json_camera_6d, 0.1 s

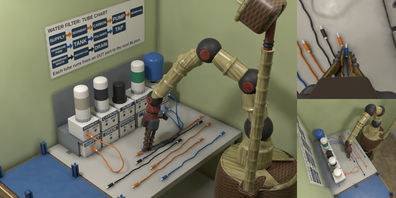R -10 247 2359, -15 90 41, -46 -43 78, 12. Camera 1418, 0 -87 -50
{"arm": {"position": [-0.010, 0.247, 2.359], "rotation": [-0.877, 0.073, -0.475, -0.457, -0.432, 0.777], "gripper": 0.012}}

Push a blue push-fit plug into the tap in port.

{"arm": {"position": [-0.009, 0.228, 2.355], "rotation": [-0.900, 0.056, -0.433, -0.410, -0.450, 0.794], "gripper": 0.000}}
